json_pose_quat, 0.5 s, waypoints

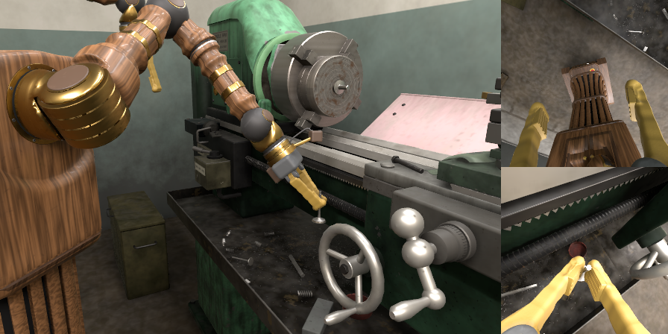R 330 -555 254, 1 -65 -76, -100 -3 1, 3. L 425 -61 483, 0 0 -100, 0 -100 0, 100. Camera -420 -651 538, 92 30 -27, 31 -95 -1
{"right": {"position": [0.330, -0.555, 0.254], "rotation": [0.242, 0.673, -0.655, 0.244], "gripper": 0.003}, "left": {"position": [0.425, -0.061, 0.483], "rotation": [0.002, -1.000, 0.000, 0.000], "gripper": 0.100}}

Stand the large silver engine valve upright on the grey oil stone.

{"right": {"position": [0.304, -0.573, 0.105], "rotation": [0.233, 0.693, -0.634, 0.251], "gripper": 0.000}}
